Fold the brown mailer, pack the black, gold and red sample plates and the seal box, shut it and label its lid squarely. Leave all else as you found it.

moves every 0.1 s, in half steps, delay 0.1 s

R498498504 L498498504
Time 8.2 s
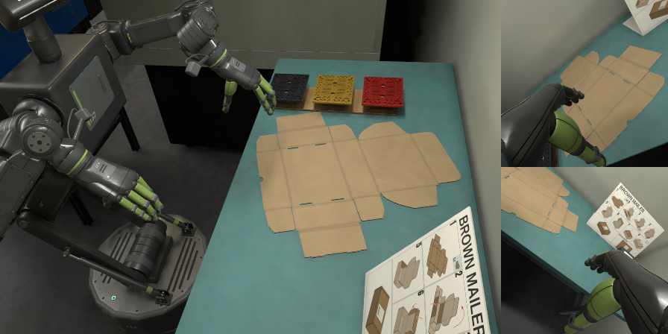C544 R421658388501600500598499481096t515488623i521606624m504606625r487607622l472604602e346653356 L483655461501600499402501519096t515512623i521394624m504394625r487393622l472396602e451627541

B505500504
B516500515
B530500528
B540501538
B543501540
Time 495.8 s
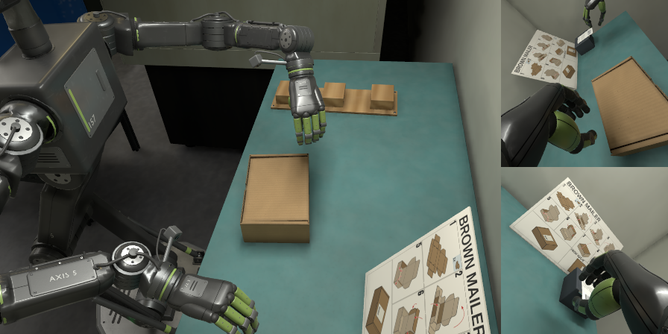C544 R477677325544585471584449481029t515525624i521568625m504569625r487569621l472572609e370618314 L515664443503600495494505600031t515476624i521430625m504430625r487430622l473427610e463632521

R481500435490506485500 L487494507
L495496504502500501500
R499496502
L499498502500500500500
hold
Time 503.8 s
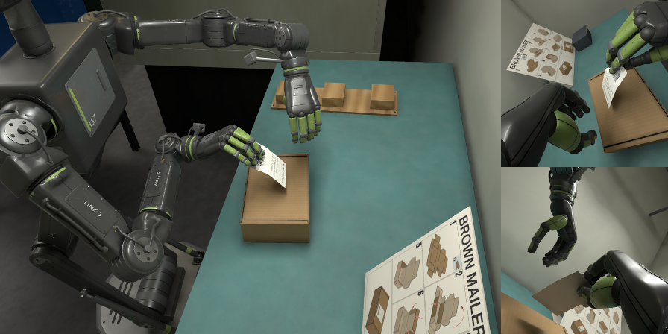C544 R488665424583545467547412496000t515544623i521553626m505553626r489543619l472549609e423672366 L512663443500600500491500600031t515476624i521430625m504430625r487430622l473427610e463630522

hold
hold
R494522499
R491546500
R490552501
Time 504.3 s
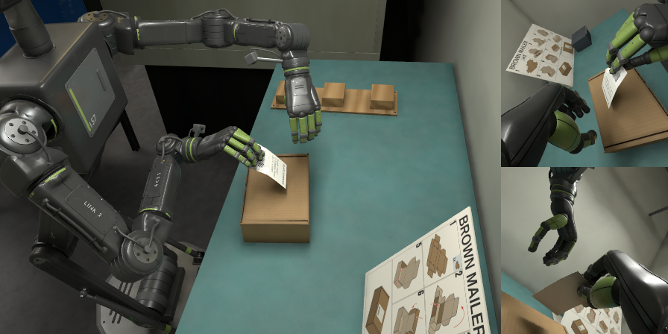C544 R488667424583545467547412496000t515544623i521553626m505553626r489543619l472549609e422673366 L512663443500600500492500600031t515476624i521430625m504430625r487430622l473427610e463630521

R490546501m500483490 L496498498
R493538501e493506501 L496500498
R493530501 L497502496
R496518500 L496506491
R496512500 L493512487
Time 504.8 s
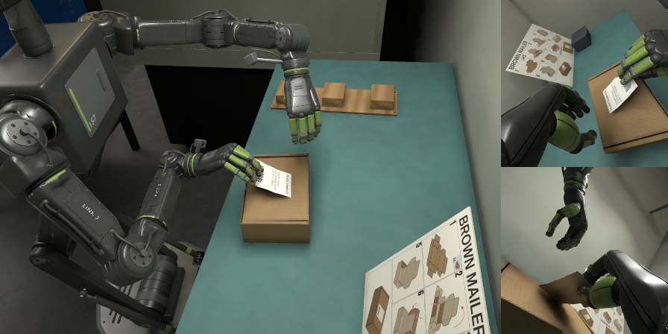C544 R486679424583545466546412496000t515544623i521553626m505553626r489543619l472549609e418676366 L512664443500600500492500600031t515476624i521430625m504430625r487430622l473427610e463631521

R498508499 L494518483
R498506499 L495520481
R497504501 L495520481
R497504501 L494518483
R497506501 L494518483e501502489
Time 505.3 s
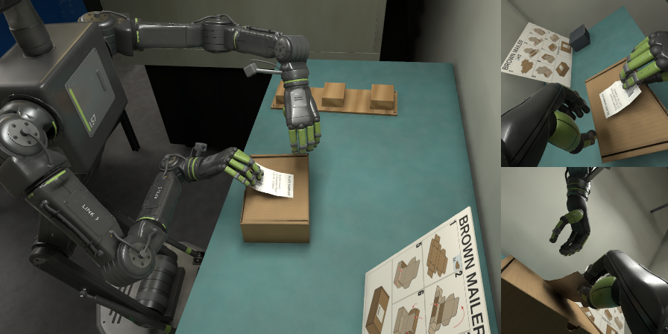C544 R486682424583545466547412496000t515544623i521553626m505553626r489543619l472549609e417677366 L511669438500600500492500600031t515476624i521430625m504430625r487430622l473427610e464633518

R498506499 L495518481
R498504499t510536478i498475486m500483489 L495518481
R498504499 L493520480
R497506501 L493520480
R497504501 L494516483
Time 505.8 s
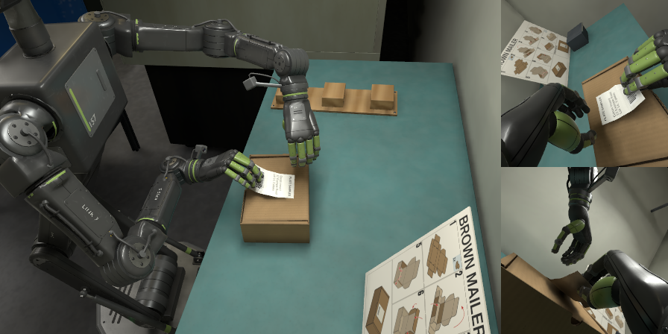C544 R486684424583545466547412496000t515544623i521553626m504553625r489543619l472549609e416677366 L510674433500600500492500600031t515476624i521430625m504430625r487430622l473427610e464635515

L496510491
hold
L497498501
hold
hold
hold
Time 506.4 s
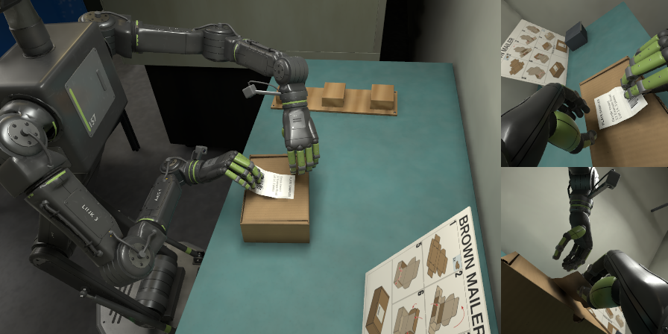C544 R485684424583545466547412496000t515544623i521553626m504553625r489543619l472549609e416678367 L510677431500600500492500600031t515476624i521430625m504430625r487430622l473427610e464636513

R502498501500498500500
R506498501
R506498501500498500500
R506498501
R506500501500498500500
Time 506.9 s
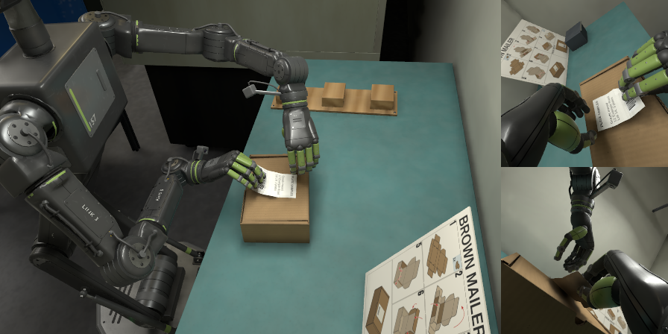C544 R487684424583545468547412497000t515544623i521553626m504553625r489543619l472549609e417677366 L510677431500600500492500600031t515476624i521430625m504430625r487430622l473427610e464636513

R504498502
R502498501500498500500
hold
hold
hold
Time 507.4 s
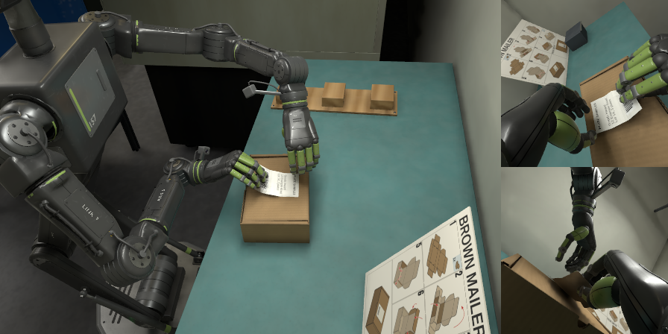C544 R488685424583545469547412497000t515544623i521553626m504553625r489543619l472549609e417677366 L510677431500600500492500600031t515476624i521430625m504430625r487430622l473427610e464636513

L493504492
L489512483
R496498498 L487518479
L487518479
L487516479
R497498501500498500500 L488516480
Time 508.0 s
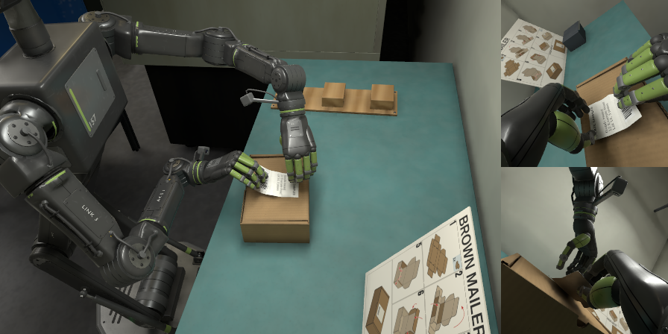C544 R488685424583545469547412497000t515544623i521553626m504553625r489543619l472549609e417677366 L508681427500600500492500600031t515476624i521430625m504430625r487430622l473427610e463638511

L492522489
Rt510535479i498474486 L494526494
L496526498
L497520501
L497512501
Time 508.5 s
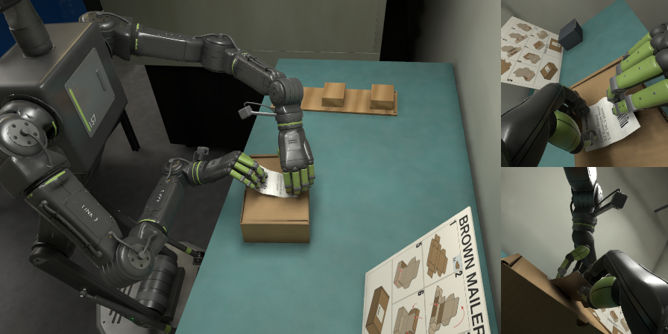C544 R488685424584546470547412498000t515544623i521553626m504553625r489543619l472549609e417677365 L506687423500600500492500600031t515476624i521430625m504430625r487430622l473427610e463641508

R498498499
Lt499500501
hold
Rt508527485i498480490m501487492
Rt503510497i499493498m500495498
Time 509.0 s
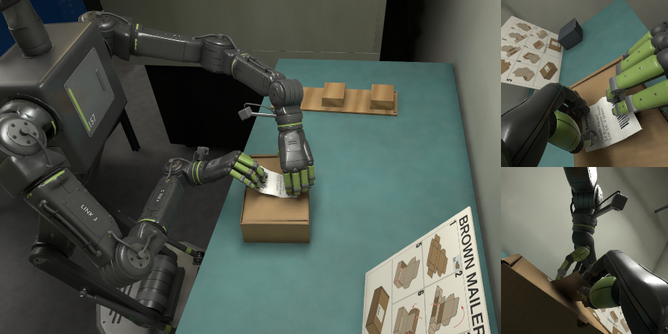C544 R488685424584545470547412498000t515544623i521553625m504553625r489543619l472549609e417677365 L506687423500600500492500600031t515477624i521430625m504430625r487430622l473427610e463641508

R498496499t500499500i500501500m500501500r500501500l500501500
R498494499t500497500i500503500m502503500r500504500l500504500
Rt500495500i500505500m500505500r500506500l500505500
R498494499t500488500i499511499m501511500r500513502l500515500
Rt499486500i499508499m501508500
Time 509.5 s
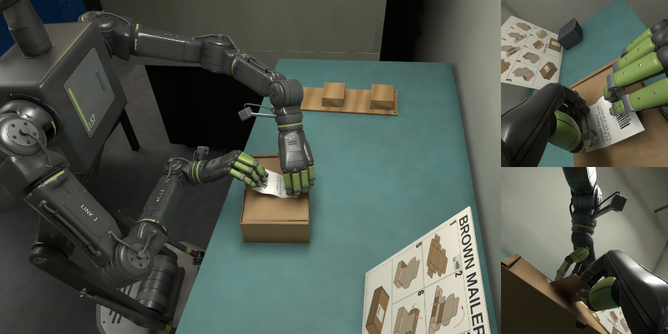C544 R488684424584546470547412498003t516539624i521557626m503557625r489548619l472554609e417677365 L506687423500600500492500600031t515477625i521430625m504431625r487430622l473427610e463641508

R498494499t499488500i500505500r499511502l500508500
R496494500t499492500r499509501l500504500
R486492504
R475492509t498499500
R460490514t498502500e496506507 Lt498499500
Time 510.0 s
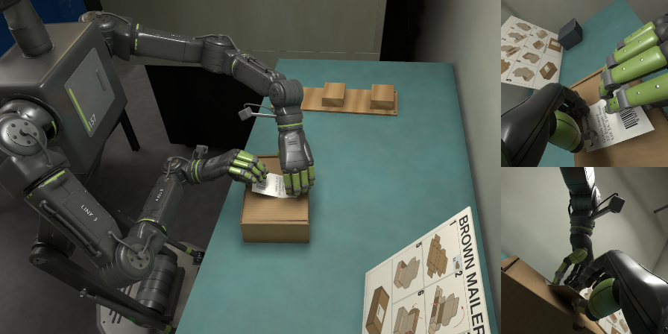C544 R487683424584545469547412498026t517523624i521564626m504564625r488564621l472566609e417676365 L506687423500600500492500600031t517477625i521430625m504430625r487430622l473427610e463641508

R450490516t497504500 Lt496499499
R444498519t497505500e469526515 Lt495501499
R445516517t500504500e456532517 Lt495501500
R452532503t501503500e453526506
R463544489e447522493
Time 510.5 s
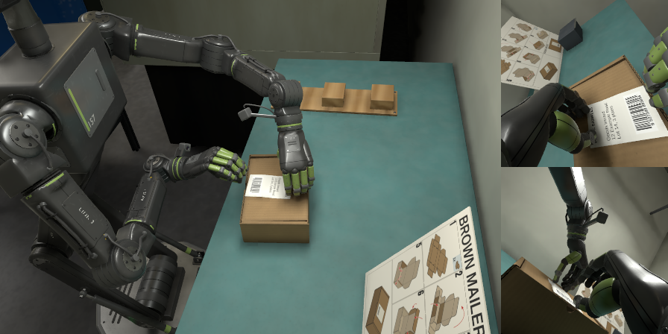C544 R474684428584546470547412497021t514528624i521564626m504564625r488564621l472566609e411681368 L506687423500600500492500600029t515475624i521430625m504430625r487430622l473427610e463642508

R474550477e451516485 Lt496502500
R482548474e468506483
R498538483e490500490
R510528494 Lt496503501
R510514499 Li500499501
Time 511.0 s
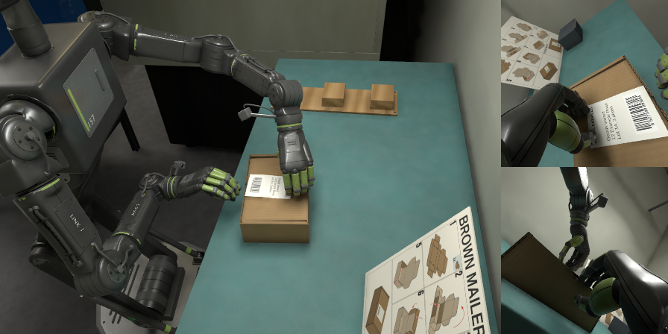C544 R469696423584545469547412498019t515529624i521564626m504564625r488564621l472566609e401685365 L506687423500600500492500600030t515475624i521431625m504431625r487430622l473427610e463642508

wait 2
Lt496504500
L499510506
L499498506499500497500
L497488505498504495500
L492486502496512486500t500501500
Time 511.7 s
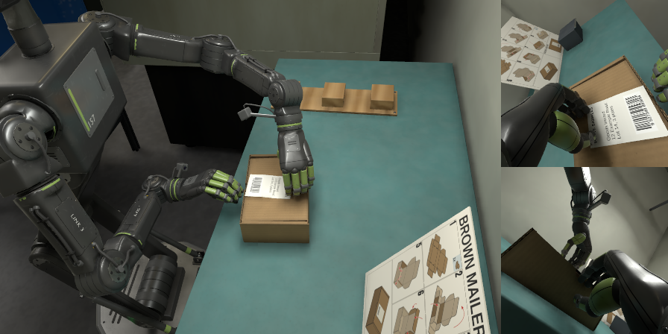C544 R470698423584545470547412498019t515530624i521564626m504564625r488564621l472566609e401685365 L506687423501600500492500600032t512477624i521430626m504430625r487430622l473427610e463642508

L484488500495518479500t503499500i500500499
L484498500495518479500t503498500
L488502500496514482500
L493508501497508489500
L497510501
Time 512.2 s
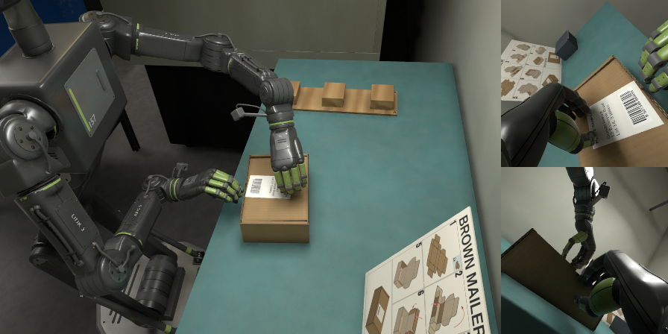C544 R470697423584545470547412498019t515530624i521564626m504564625r488564621l472566609e401685365 L504686423516599495505504600032t514477624i521430625m504430625r487430622l473427610e461643513

L502506501500498500500
L506504501500496500500
L509504500500494500500
L511504501500494500500e504494497
L511504501500494500500t499500500
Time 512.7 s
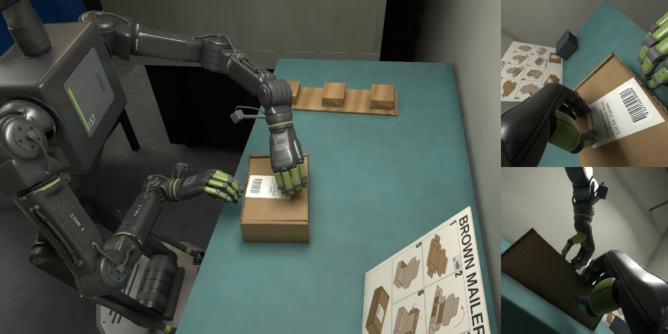C544 R470697423584545469547412498019t515530624i521564626m504564625r488564621l472566609e401685365 L505687423518598495504505600031t516476624i521430625m504430625r487430622l473427610e461644513

L510504503499494502500
L510504503499494502500
L510504503500494500500t498501500
hold
L502504501t497502501
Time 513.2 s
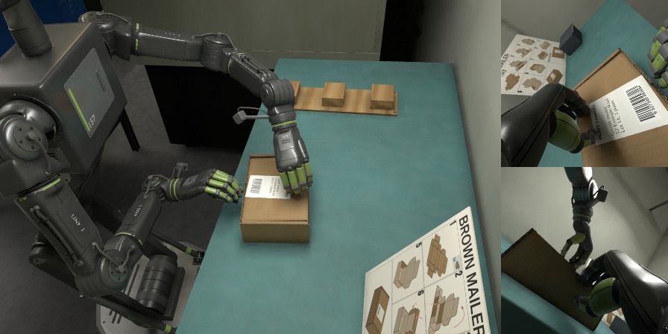C544 R470697423584545470547412498019t515530624i521564626m504564625r488564621l472566609e401685365 L508687423517598496499505600030t517475624i521430625m504430625r487430622l473427610e462643513

hold
Lt496502501
L501502503
L498494504t496503500
L489484508497502501500
L466482516493506501500t500501500
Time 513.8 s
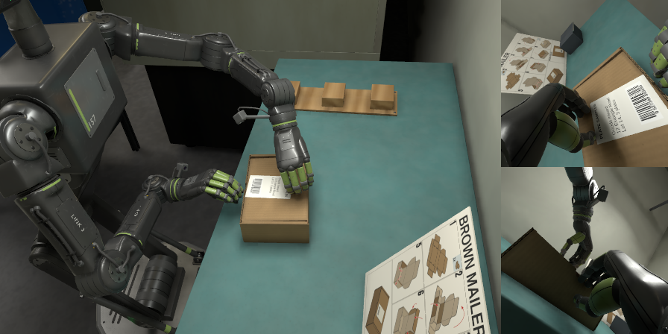C544 R471698423584546470547412498019t515530624i521564626m504564625r488564621l472566609e401685365 L508686423518598496499504600032t513477625i521430625m504430625r487430622l473427610e462642513

L443490525488508500500t502499500
L432496531487508499500
L432498531487510499500
L433498530487510502500
L437500527487510502500
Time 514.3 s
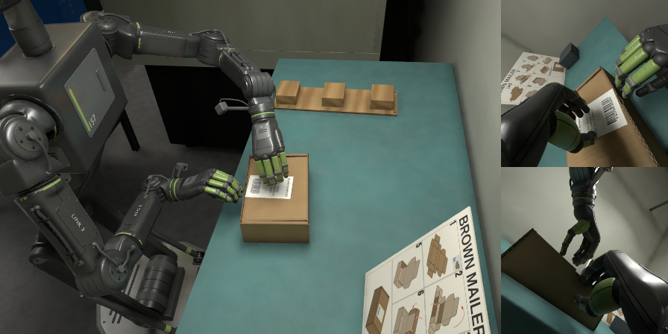C544 R470697423584545470547412498019t515530624i521564626m504564625r488564621l472566609e401685365 L492685430517597484507515599032t514477625i521430625m504430625r487430622l473427610e457647527

L450502520490508501500
L464506515495506502500
L482510508e491502513
L493512501e497500505
L498508499500500500500
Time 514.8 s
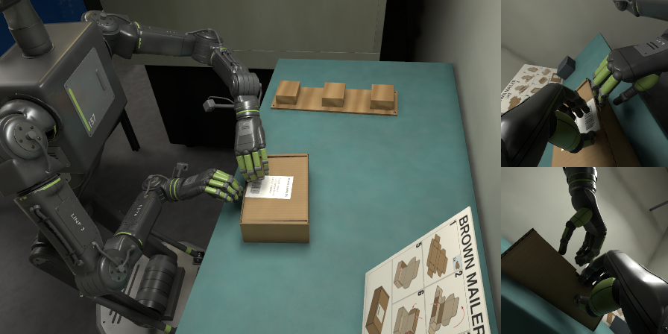C544 R470697423584545469547412498019t515530624i521564626m504564625r488564621l472566609e401685365 L483687434515596477512521597032t514477625i521430625m504430625r487430622l473427610e451650537

Lt501500500
hold
Lt501500500
hold
L497502494
L497500489t502500500
L497500485
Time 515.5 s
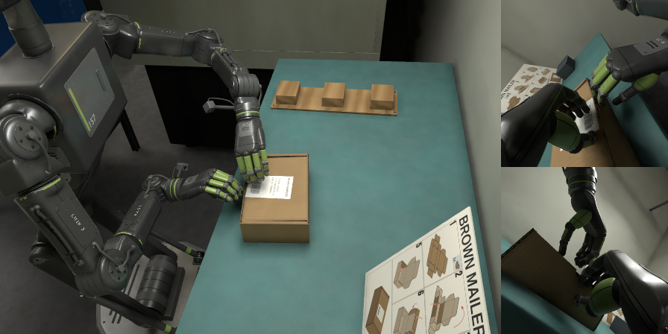C544 R470698423584545469547412498019t515530624i521564626m504564625r488564621l472566609e401685365 L483687434515596477512521597032t514477624i521430625m504430625r487430622l473427610e451650537

L495500484
L495500484
L496500486
L499502490
Lt501496499
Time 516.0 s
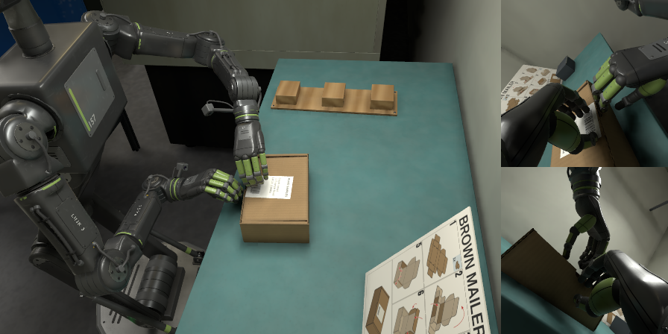C544 R470697423584545469547412498019t515530624i521564626m504564625r488564621l472566609e401685365 L482687431515596477512521597035t515480625i521430625m504430625r487430622l473427610e452650534

Lt500494499
hold
Lt500493499
L496502491t500492499
L496502486
L497502485t500491499
L496502486t500492499
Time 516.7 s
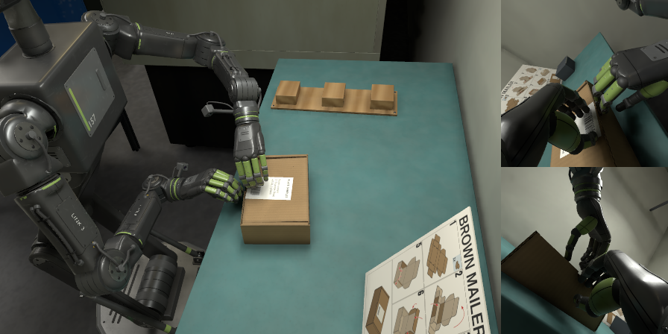C544 R470698424584545469547412498019t515530624i521564626m504564625r488564621l472566609e401685365 L482687429515596477511521597033t515478624i521430625m504430625r487430622l473427610e452650533

L496500491t500493499
R498498499
hold
Lt500495500
L497498496
L502486496500500500500t500496500
L512478495504498502500
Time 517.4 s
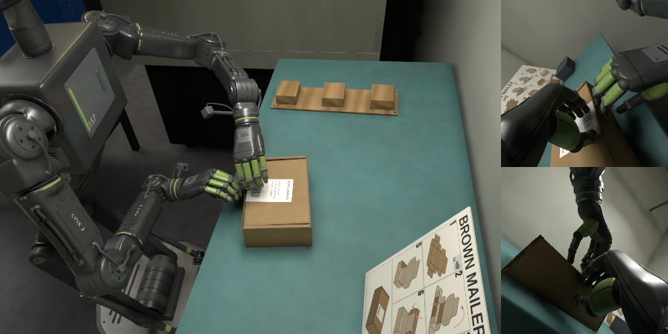C544 R470698423584545469547412498019t515530624i521564626m504564625r488564621l472566609e401685365 L482687428515596477511521597030t515475625i521430625m504430625r487430622l473427610e453650532

L538482485511492509500t500501499
L566492472521488516500t500504500
L578498466526486519500
L574500465524486518500
L549504477517490511500t500502500
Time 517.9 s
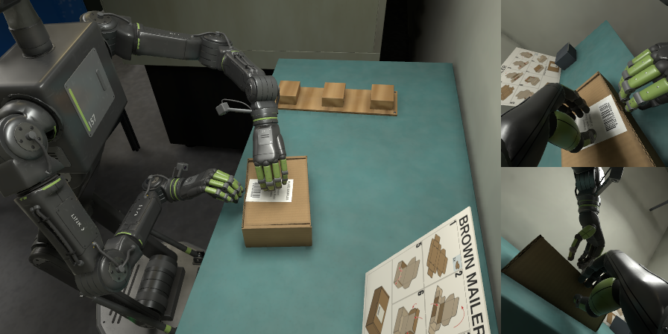C544 R471698423584545469547412498019t515530624i521564626m504564625r488564621l472566609e401685365 L495684424506599491502509600029t515475624i521430625m504430625r487430622l473427610e460644518

L524510490509496505500
L507516499
L501516503
L499510502
hold
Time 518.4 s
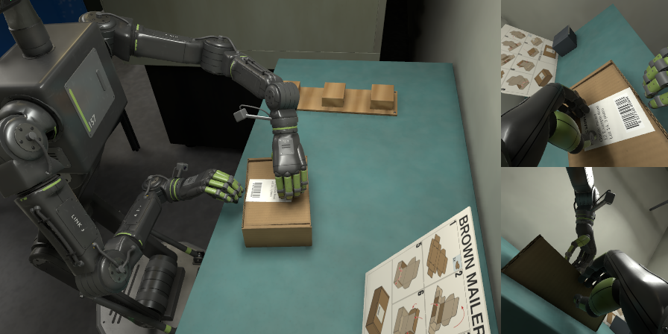C544 R470698423584545470547412498019t515530624i521564626m504564625r488564621l472566609e401685365 L502687421500600500498500600031t515477624i521430625m504430625r487430622l473427610e462642507

hold
L487504502t500496500i500501500m500501500
L477506504t501490498i500504499m500502499
L473506503t502484497i500507499m500504499e498500517
L473504503t502489498i500505499m500502500e498500515
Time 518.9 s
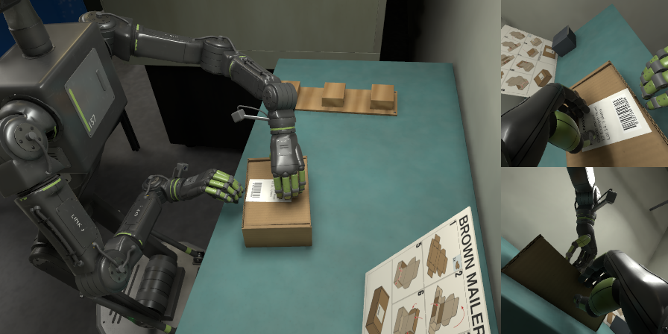C544 R471698423584545470547412498019t515530624i521564626m504564625r488564621l472566609e401685365 L500688421500600500498500600027t513474624i521431625m504431625r487430622l473427610e462643508

L473502503t501498500i500501500
L473502503t500513503i500494502m500496502
L473502503i500492502m500495502
L476504503t500510502m500494502
L483504502t500507501i500495501
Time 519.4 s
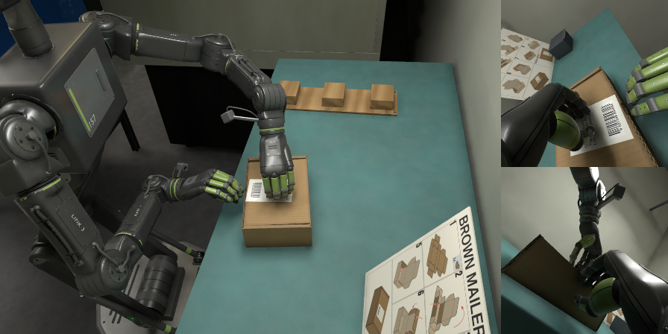C544 R470698423584545470547412498019t515530624i521564626m504564625r488564621l472566609e401685365 L494688421501600499497501600025t515471624i521431626m504432625r487430622l473427610e462643513

Lt501506501i500498500
hold
Lt501505500
L494506503i500502499m500498500
L486506504
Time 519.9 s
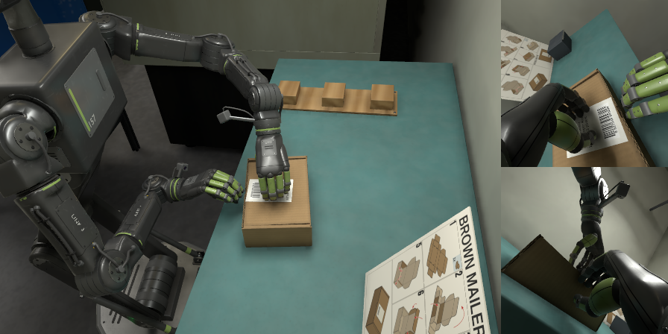C544 R470698423584545469547412498019t515530624i521564626m504564625r488564621l472566609e401685365 L492688421501600500497501600033t515477624i521427626m504430625r487430622l473427610e461643513

L478506506i500502500
L473506508
L470506509t502501501
L471504507m500500501
L471504507t501498501m500501501
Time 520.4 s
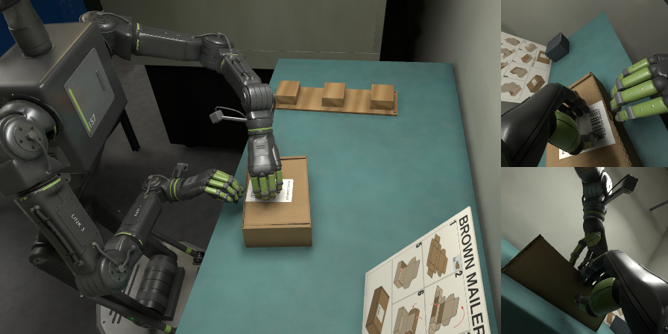C544 R470698423584545470547412498019t515530624i521564626m504564625r488564621l472566609e401685365 L487688423501600499497501600035t514479624i521430626m504428625r487430622l473427610e461644516

L471506507t502498500m500502500
L474506506
L481506505t503499500
hold
hold
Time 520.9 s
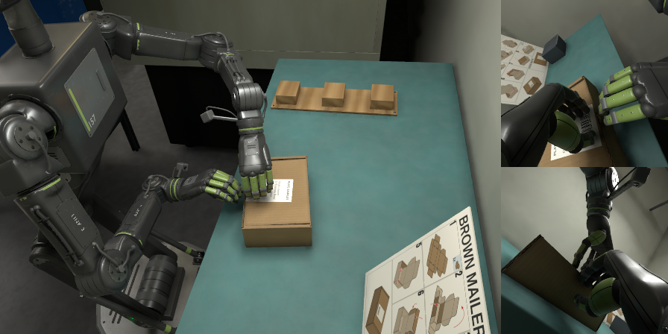C544 R470698423584545470547412498019t515530624i521564626m504564625r488564621l472566609e401685365 L482688424501600500497500600031t514476624i521430626m504430625r487430622l473427610e460645519

hold
R475488491t500488500i500512500m500512500r500512500l501512500 L500478504t503514500i500488500m500488500r500488500l500488500
R454474477t500476500i500524500m500524500r500524500l499522500 L505450512t504529499i500477500m500472499r500481501l500479498
R458458447t500467500i500533500m500530501r500527501l499528496 L515436538t501534498i500471500m500465499r500468500l499473494
R476446423t500469498i500530498m500527501r500527501l499525493e483462422 L522440567t498524498i500479499m500476499r500478499l500482494e496464553
R487440413m500520500r500520499l501515494e486450414 L527442583i500489498r500486499l500489495
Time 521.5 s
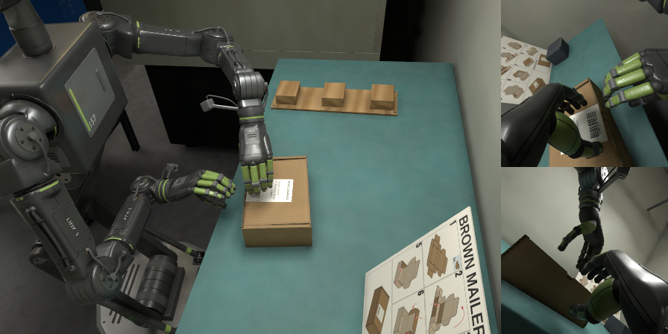C544 R464693417584546470547412498065t515507625i521588627m504586626r488586622l471588609e397683358 L484680428500600500497500600081t518502624i521407626m504404626r487409623l472406607e460641522

R487440411r500512499l501508496e481442414 L528442586t498502499i500495498m500498500r500494499
R487438408m500505499r500505499e474434415 L528442586
R487438408e470422417 L529440584
R486440410 L527444583
R487442415500502500500 L525446580
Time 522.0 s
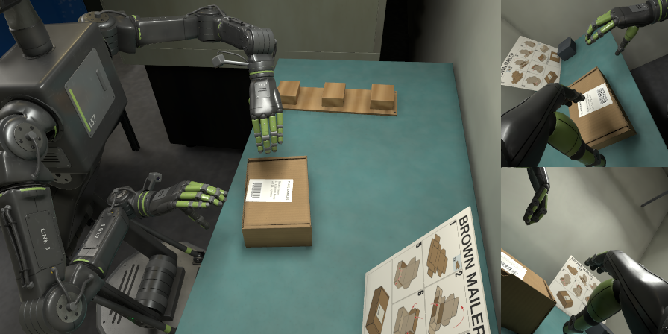C544 R460676393584546470547412498096t515488623i521606624m504606626r487606622l472604602e391665334 L491665450500600499498501600096t515512623i521399626m504393625r487393622l472396602e457632538

R491464450 L514468549
R497486485 L504488518
hold
L500498500
hold
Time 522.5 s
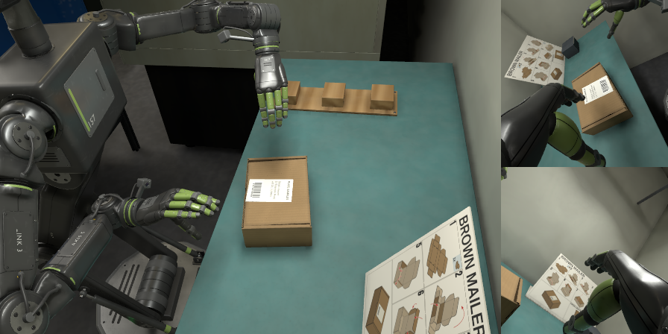C544 R459668381584546469547412498096t515488623i521606624m504606626r487607622l472604602e385653325 L495658461500600499498501600096t515512622i521398626m504393625r487393622l472396602e454629544

hold
hold
R497498501
hold
hold
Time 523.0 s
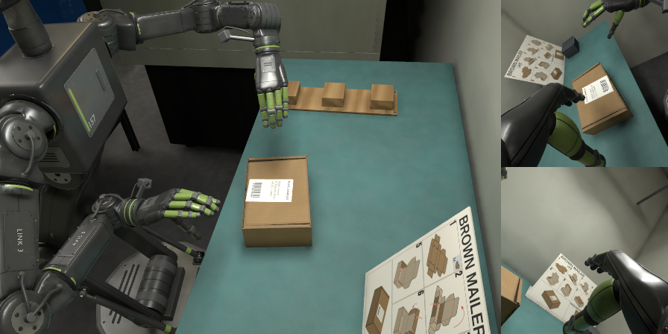C544 R459668381584546469547412498096t515488623i521606624m504606626r487607622l472604602e385653325 L495657461500600500498500600096t515512622i521398625m504393625r487393622l472396602e454629544

hold
hold
hold
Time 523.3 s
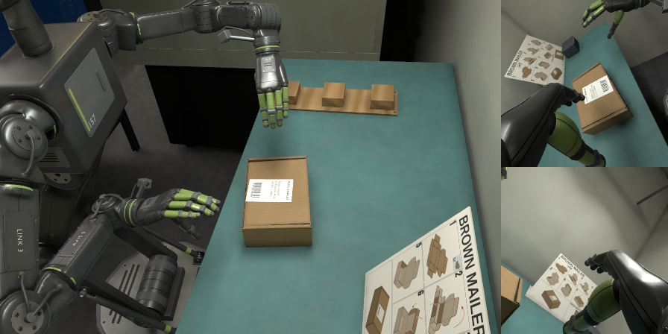C544 R459668381584546469547412498096t515488623i521606624m504606626r487607622l472604602e385653325 L495657461500600500498500600096t515512622i521398625m504393625r487393622l472396602e454629544

hold
hold
hold
hold
hold
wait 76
done
